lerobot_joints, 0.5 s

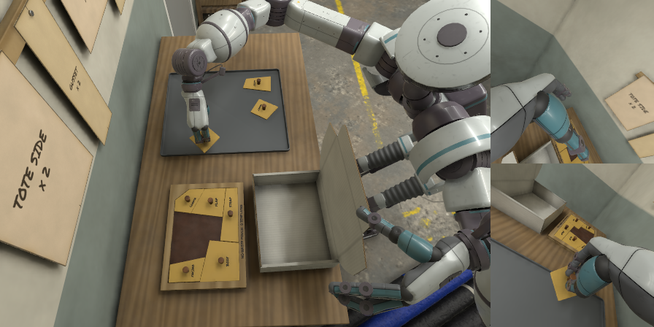R joints 134 44 -91 88 118 -65 -40, 805 -117 948, 0 0 -100, 17 99 0, 5, tips 22 44 153, 34 71 155, 9 67 154. L joints 62 75 33 133 74 -89 118, 563 424 1285, 73 -60 -34, -59 -79 15, 119, tips 21 14 152, 30 -130 154, 6 -130 154. Torso joints 277. Base. Camera 768 520 1834, -8 -49 -87, -98 19 -1
{"right_j1.pos": 133.6, "right_j2.pos": 43.8, "right_j3.pos": -90.5, "right_j4.pos": 88.0, "right_j5.pos": 118.2, "right_j6.pos": -65.1, "right_j7.pos": -40.2, "right_grip.pos": 4, "right_thumb_x.pos": 21.8, "right_thumb_y.pos": 44.1, "right_thumb_z.pos": 153.0, "right_index_x.pos": 33.6, "right_index_y.pos": 71.1, "right_index_z.pos": 154.7, "right_middle_x.pos": 8.8, "right_middle_y.pos": 67.2, "right_middle_z.pos": 154.5, "left_j1.pos": 61.5, "left_j2.pos": 74.8, "left_j3.pos": 33.4, "left_j4.pos": 132.6, "left_j5.pos": 74.3, "left_j6.pos": -89.1, "left_j7.pos": 118.1, "left_grip.pos": 100, "left_thumb_x.pos": 21.4, "left_thumb_y.pos": 13.5, "left_thumb_z.pos": 151.9, "left_index_x.pos": 29.9, "left_index_y.pos": -129.6, "left_index_z.pos": 153.6, "left_middle_x.pos": 5.8, "left_middle_y.pos": -130.1, "left_middle_z.pos": 154.5, "t1.pos": 276.6, "forward.pos": 0.0, "left.pos": 0.0, "turn_left.pos": 0.0}

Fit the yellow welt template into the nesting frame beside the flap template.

{"right_j1.pos": 139.0, "right_j2.pos": 42.0, "right_j3.pos": -97.4, "right_j4.pos": 93.6, "right_j5.pos": 104.7, "right_j6.pos": -53.6, "right_j7.pos": -8.8, "right_grip.pos": 0, "right_thumb_x.pos": 21.8, "right_thumb_y.pos": 48.6, "right_thumb_z.pos": 151.8, "right_index_x.pos": 33.4, "right_index_y.pos": 69.5, "right_index_z.pos": 154.0, "right_middle_x.pos": 8.5, "right_middle_y.pos": 66.0, "right_middle_z.pos": 153.2, "left_j1.pos": 61.6, "left_j2.pos": 74.8, "left_j3.pos": 33.5, "left_j4.pos": 132.6, "left_j5.pos": 74.4, "left_j6.pos": -89.1, "left_j7.pos": 118.1, "left_grip.pos": 100, "left_thumb_x.pos": 21.3, "left_thumb_y.pos": 13.5, "left_thumb_z.pos": 151.9, "left_index_x.pos": 29.9, "left_index_y.pos": -129.6, "left_index_z.pos": 153.6, "left_middle_x.pos": 5.8, "left_middle_y.pos": -130.1, "left_middle_z.pos": 154.5, "t1.pos": 276.3, "forward.pos": 0.1, "left.pos": 0.0, "turn_left.pos": 0.0}
